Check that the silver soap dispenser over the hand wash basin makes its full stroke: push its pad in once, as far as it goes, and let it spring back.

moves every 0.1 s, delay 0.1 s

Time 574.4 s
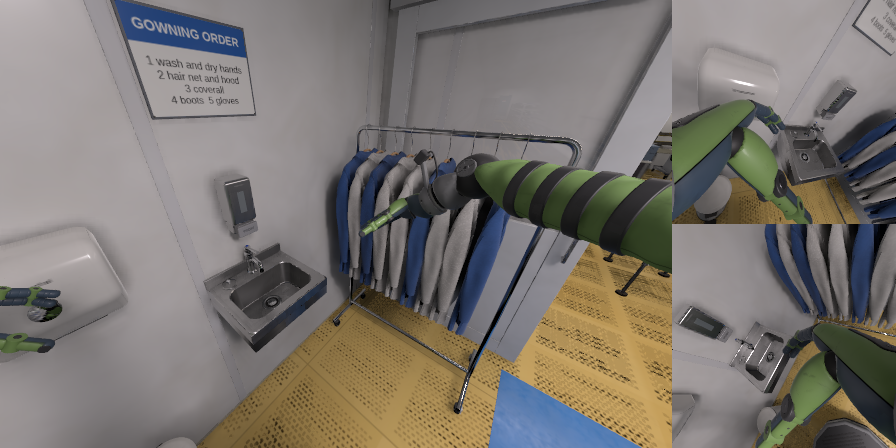C529 R519567367416554492519542589118t515472641i523610644m506610644e592534257 L391572307556560558575494434118t515527641i523390644m506390644e431551180

hold
Rt508505502i500504499m500501500
Rt539529504i501518494m500510500
Rt568568490i502530487m499534495
Rt562601464i503542473m498543490
Rt515611445m498542481
Rt478581455i501516486m499526483
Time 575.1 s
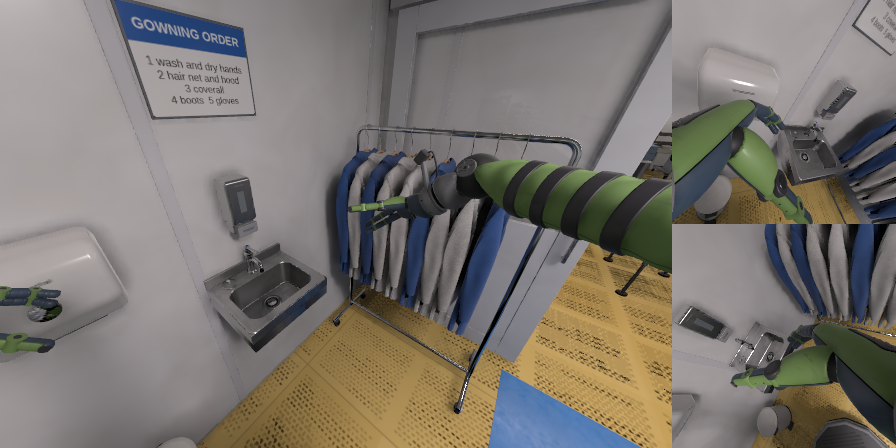C529 R519567367416554492519542589090t588539630i525644629m505645639e592534257 L391572307556560558575494434118t515527641i523390644m506390644e431551180

Rt477536480i501507493m500512489
Rt490508497i501501499m500500499
Rt495495509i502491509m500467520
Rt486488516i502474522m500395517
Rt476482518i502467524m501369462
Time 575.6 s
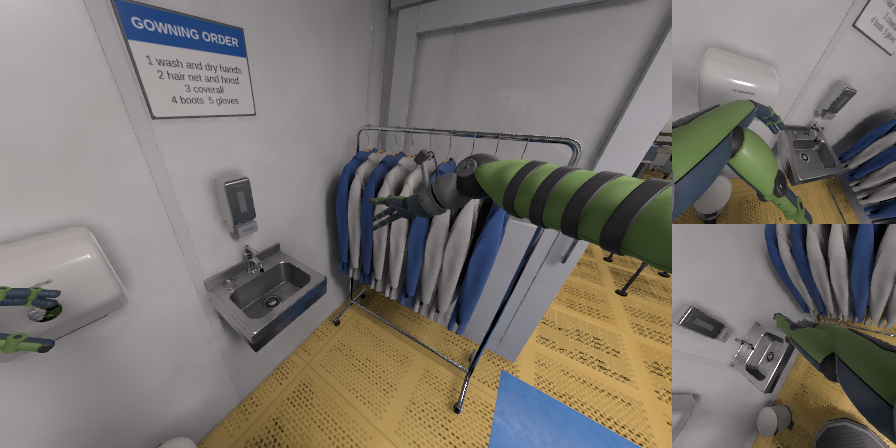C529 R519567367416554492519542589029t570615590i528658617m504659631e592534257 L391572307556560558575494434118t515527641i523390644m506390644e431551179

Rt472482511i502476516m501408426
Rt479486508m501470439
Rt491494501i500491504
Rt497497502m500500491
Rt498499501m500501493
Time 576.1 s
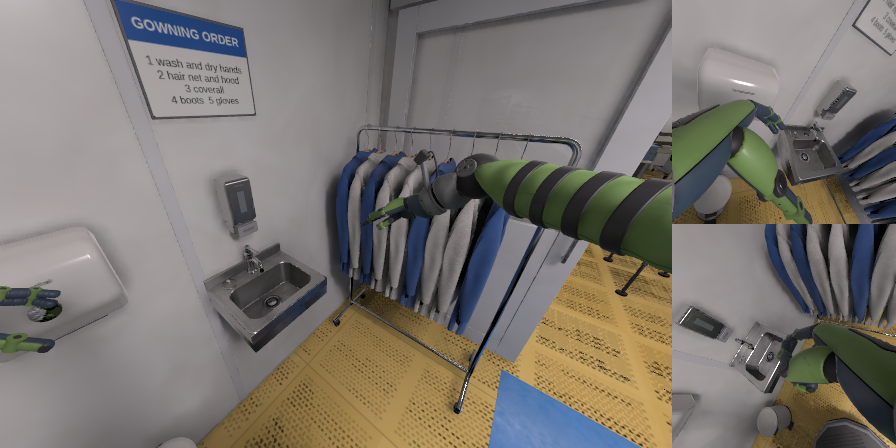C529 R519567367416554492519542589000t537592609i530622642m506528574e592534257 L391572307556560558575494434118t515527641i523390644m506390644e431551179

R495504502502500499500t498499499
R486510506505499498500m500501498
R474519511509499496500
R463527517513498495500
R454534521516498494500
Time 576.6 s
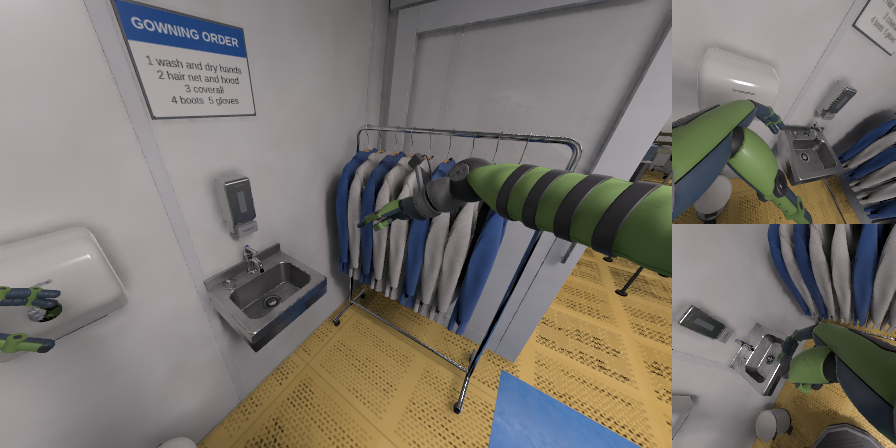C529 R516569368417556493519539590000t535591608i530619643m505530567e592533259 L391572307556560558575494434118t515527641i523390644m506390644e431551180

R449539524518498493500
R447540525519498492500
R448540526519498492500
R451536524517498493500
R458530521515498495500
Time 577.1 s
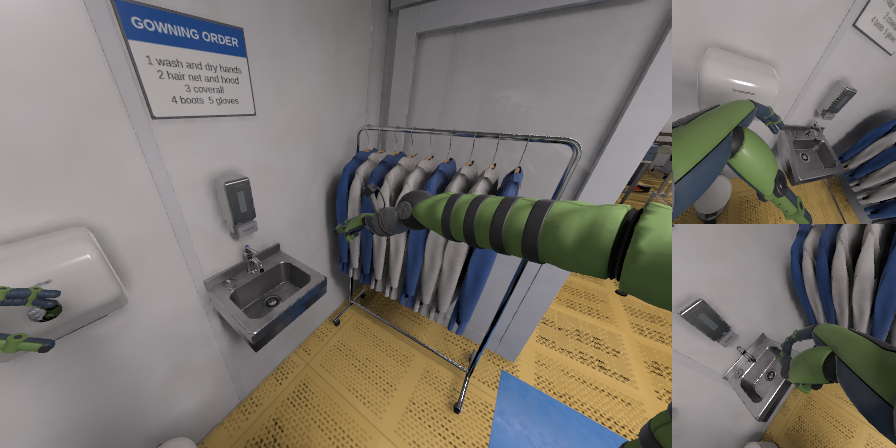C529 R498584378423564505519516597000t535591608i530619643m505530567e587533270 L391572307556560558575494434118t515527641i523390644m506390644e431551179

R464525518513498496500
R470521516511498496500
R474518513509499497500
R480514511507499497500
R486510508506499498500
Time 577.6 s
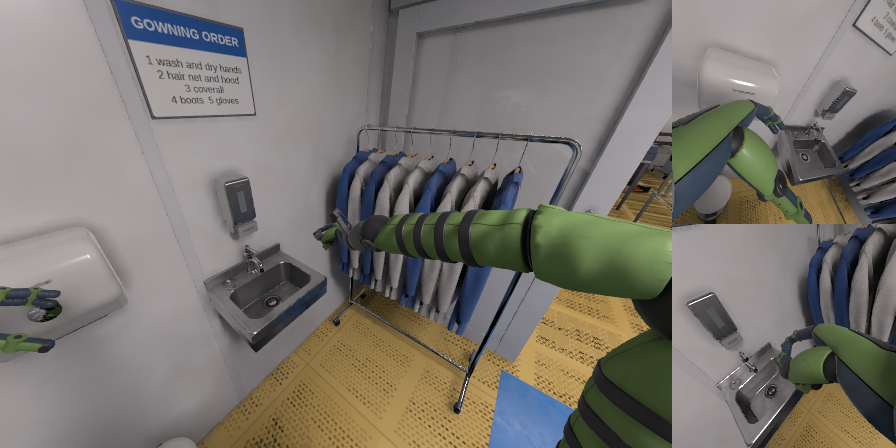C529 R483595386427567514517498599000t535591608i530619643m505530567e577533281 L391572307556560558575494434118t515527641i523390644m506390644e431551179

R489509507 L501499499
R490509506504500499500
R491507505504500499500
R491508505503500498500e451494487
R491507505503500498500e446496484
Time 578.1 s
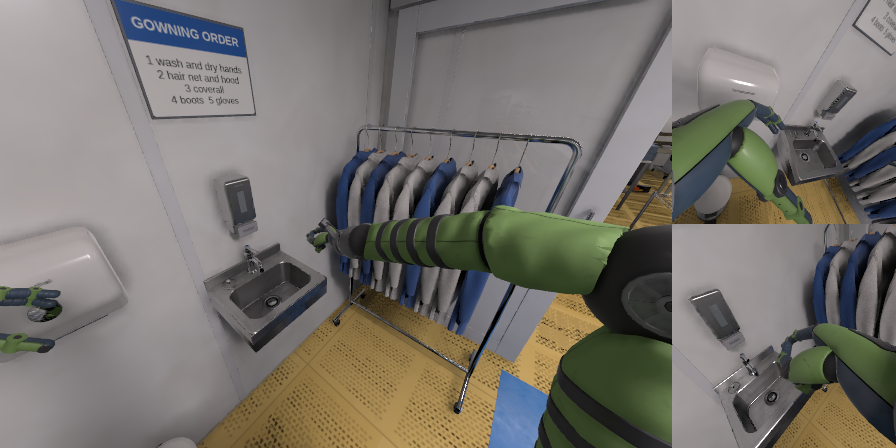C529 R478600389429568518515491598000t535591608i530619643m505530567e562531280 L391572307556560557575494434118t515527641i523390644m506390644e431551179

R492504505504500498500e444498483
R492503505504500499500e448500485
R492502506505500499500e456502489
R489505508506500498500
R480514514508499497500e437513498
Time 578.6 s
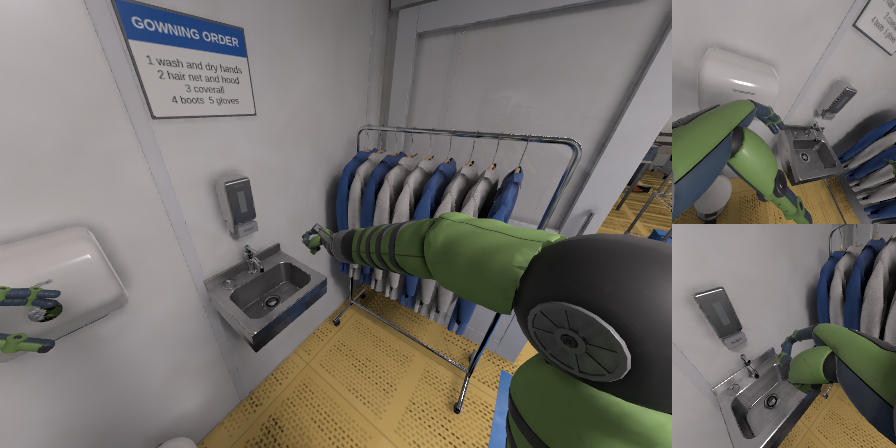C529 R474602392430569520515486598000t535591608i530619643m505530567e543531275 L391572307556560557575494434118t515527641i523390644m506390644e431552179

R469521520512498495500e421522502
R459528527515498494500e411532509
R453532533518498493500e408542513
R449534536518498494500
R447534538517499494500
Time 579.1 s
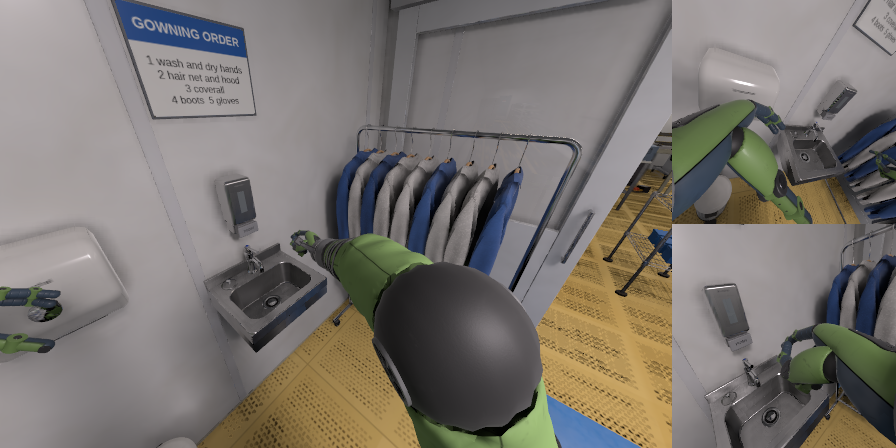C529 R463610400434569529511471595000t535591608i530619643m505530567e518539277 L391572307556560558575494434118t515527641i523390644m506390644e431551179

R445532539514499495500
R444529539511499496500e438562523
R443525540e453557528
R442521540
R445516539502500500500
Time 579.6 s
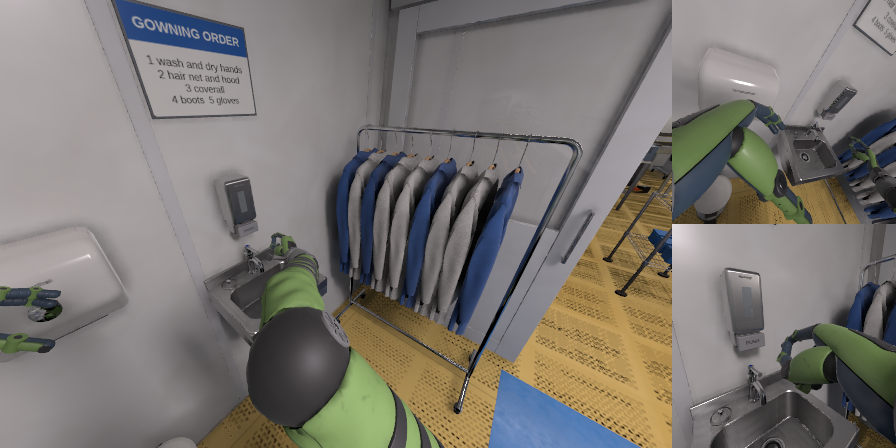C529 R439623417438568540506454588000t535591608i530619643m505530567e489564288 L391572307556560558575494434118t515527641i523390644m506390644e431551179

R450511536
R460507529
R471503522
R483500515
hold
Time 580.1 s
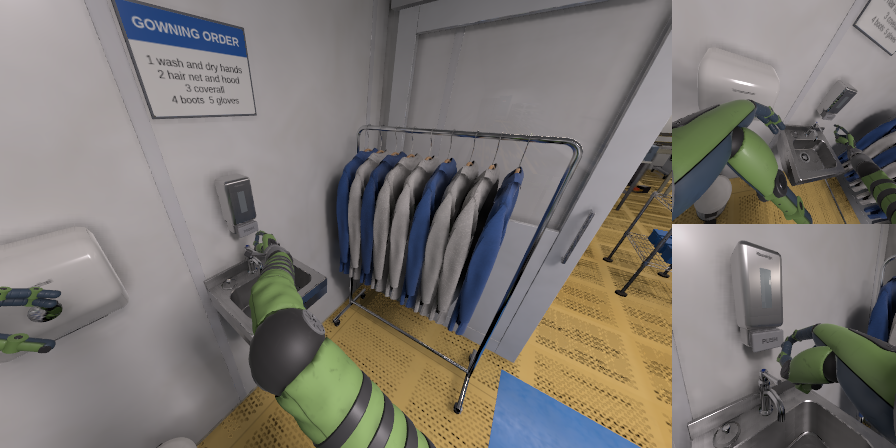C529 R422627429439568540506453588000t535591608i530619643m505530567e486576300 L391572307556560558575493434118t515527641i523390644m506390644e431552179

hold
hold
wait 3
R502498498
hold
R502497498
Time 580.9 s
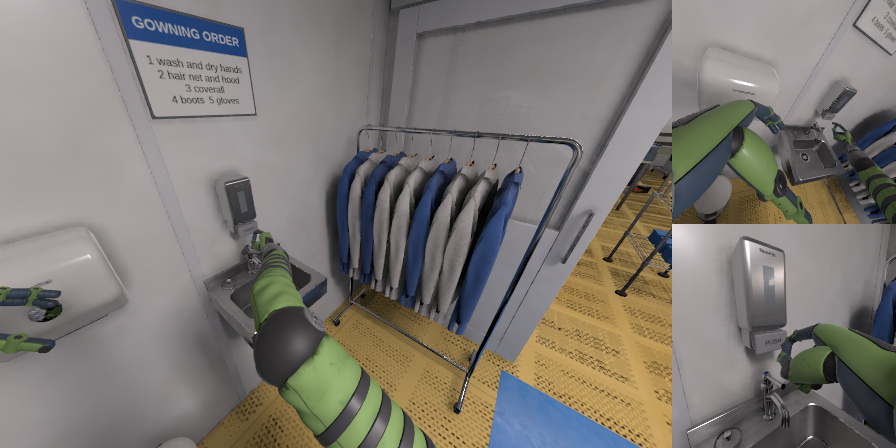C529 R420627431438567541506453588000t535591608i530619643m505530567e486577301 L391572307556560557575493434118t515527641i523390644m506390644e431552179

R502498499
hold
hold
R495499505
R487499512
R479500519
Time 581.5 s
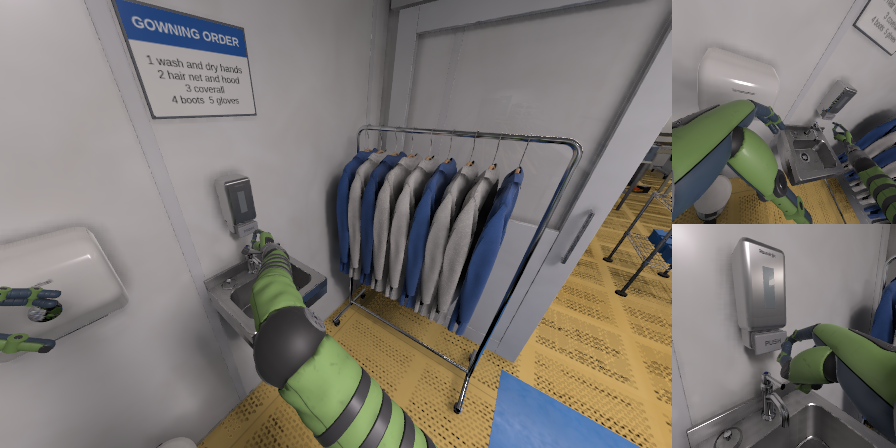C529 R420627431438567541506452588000t535591608i530619643m505530567e486577302 L391572307556560557575493434118t515527641i523390644m506390644e431552179

R475500523
R474499523
R476498521
R482498516
R487499511
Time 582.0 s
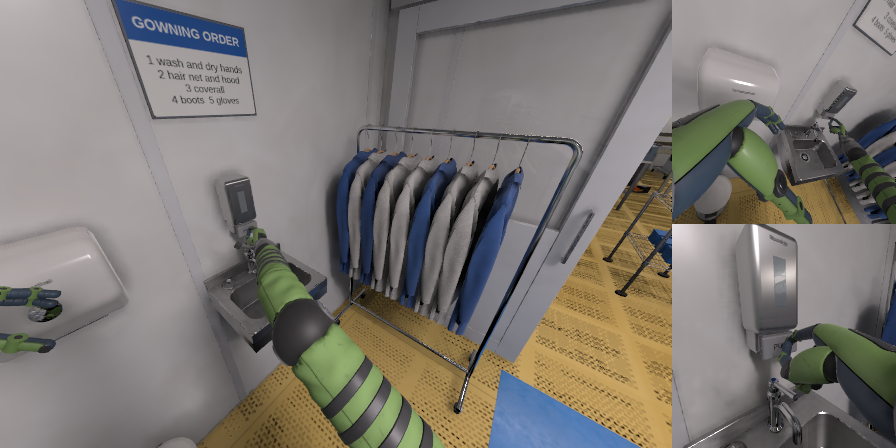C529 R410627440438567541507452588000t535591608i529617644m505530567e489586313 L391572307556560558575494434118t515527641i523390644m506390644e431551179

R492502505i502504499
R497505499i504510497
R510508487i505512497 L500500502
R524507475i506513497 L500500501
R542502463i507512496e494459456
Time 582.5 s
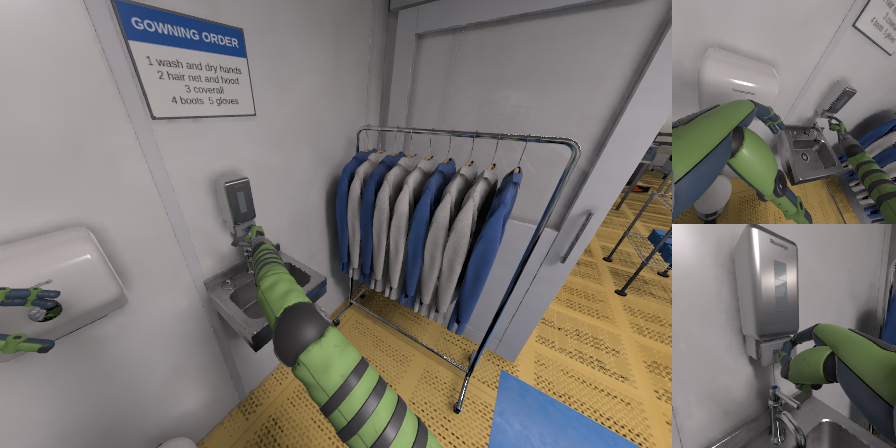C529 R410626440438566543508451587000t535591608i527614645m505530567e486585310 L391572307556560558575493434118t515527641i523390644m506390644e431551179

R556494456i506509496e497453448
R562488453i501501499
R561485454i497497501 L502498499
R554484460i497495502
R545486466
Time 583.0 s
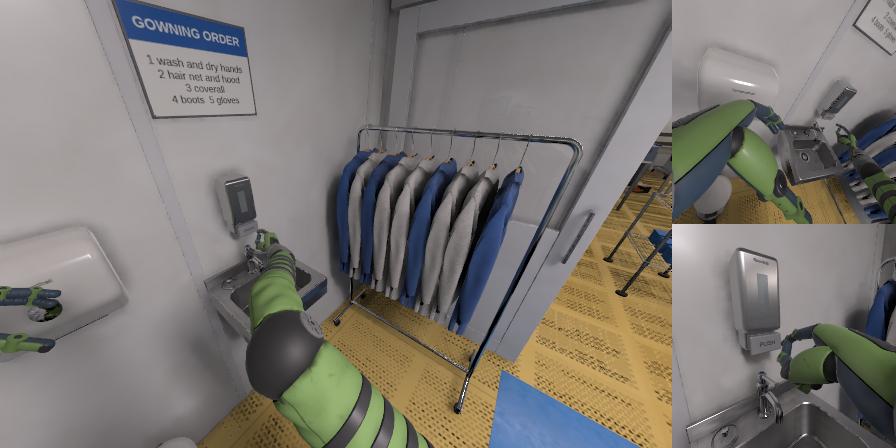C529 R430624424438567541507452587000t535591608i531621643m505530567e487568291 L391572307556560557575493434118t515527641i523390644m506390644e431551179

R535488474e511474477
R525491482
R515494489 L502499499
hold
hold
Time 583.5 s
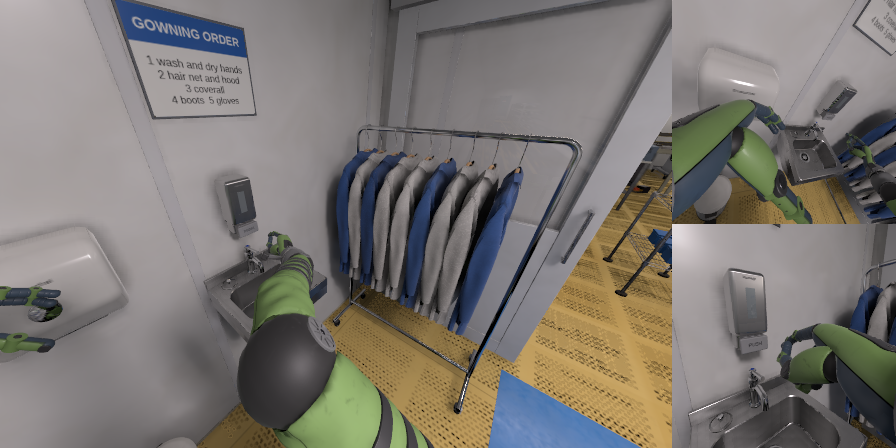C529 R441621416438567541506452588000t535591608i530619644m505530567e489562285 L391572307556560557575493434118t515527641i523390644m506390644e431551179

hold
R502499499
hold
hold
hold
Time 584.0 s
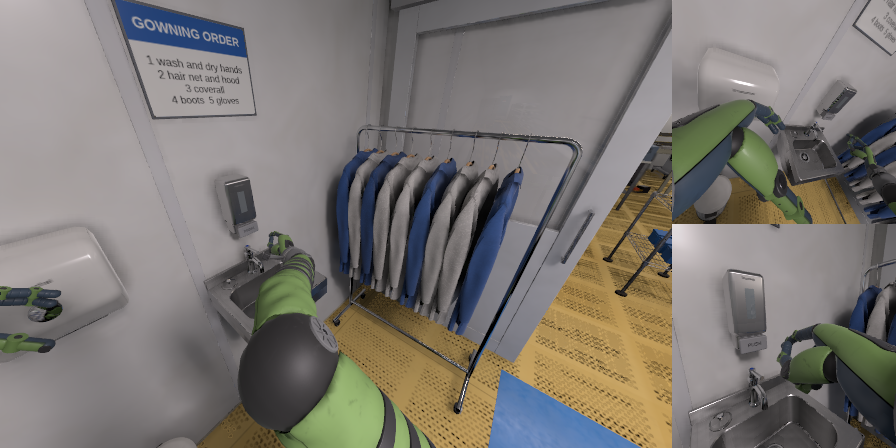C529 R441620416438567541506452588000t535591608i530619644m505530567e490561284 L391572307556560557575493434118t515527641i523390644m506390644e431551179

hold
hold
hold
hold
hold
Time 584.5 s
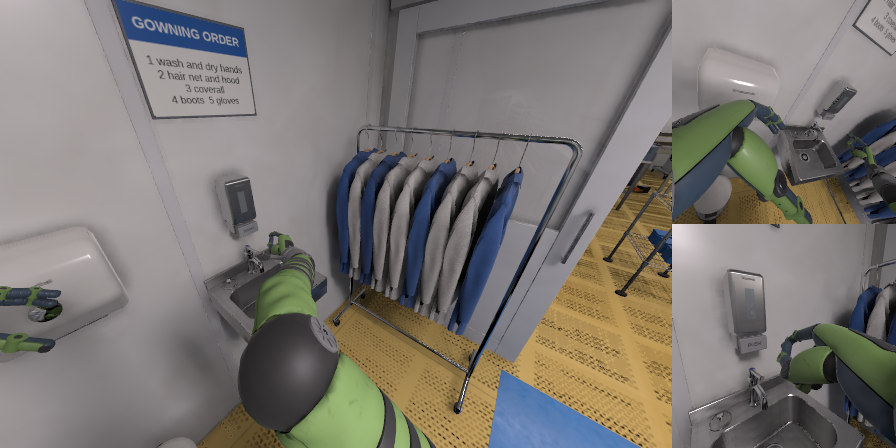C529 R442620416438567541506452588000t535591608i530619644m505530567e490561284 L391572307556560557575493434118t515527641i523390644m506390644e431551179

hold
hold
hold
hold
hold
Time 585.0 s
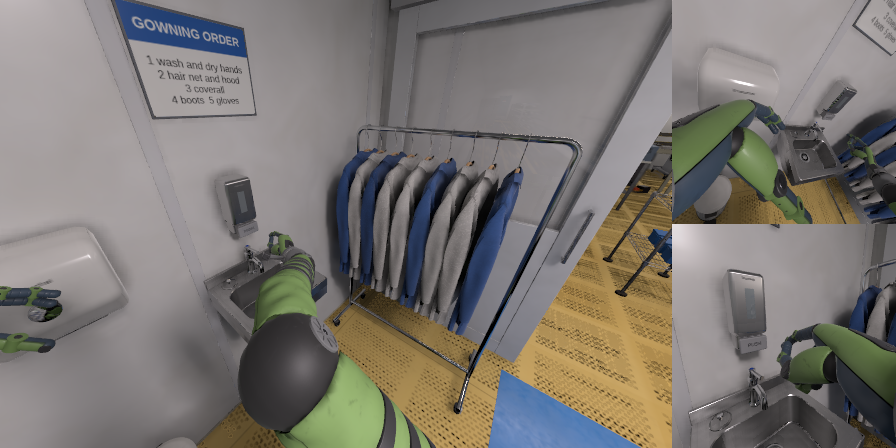C529 R441620416438567541506452588000t535591608i530619644m505530567e490561284 L391572307556560557575493434118t515527641i523390644m506390644e431551179

hold
hold
hold
hold
hold
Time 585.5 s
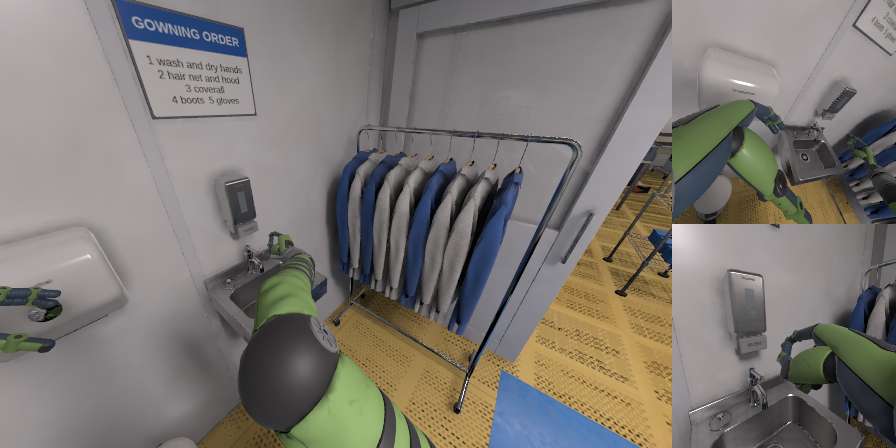C529 R442620416438567541506452588000t535591608i530619644m505530567e490561284 L391572307556560557575493434118t515527641i523390644m506390644e431551179

hold
hold
hold
hold
hold
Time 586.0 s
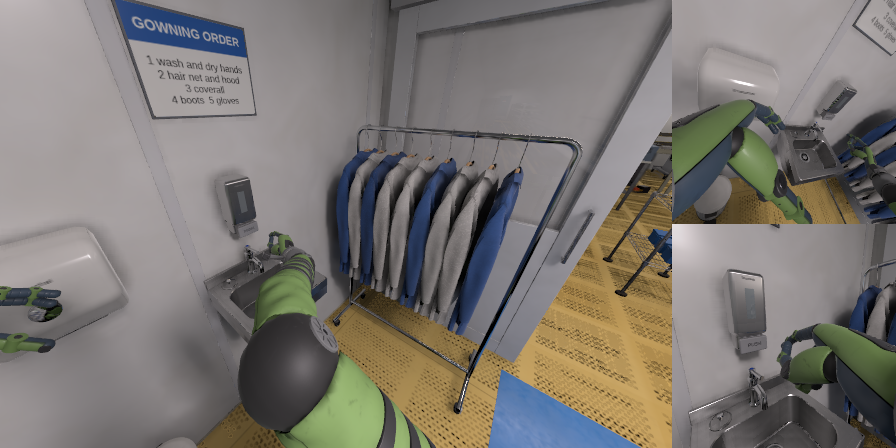C529 R441620416438567541506452588000t535591608i530619644m505530567e490561284 L391572307556560557575493434118t515527641i523390644m506390644e431551179

done
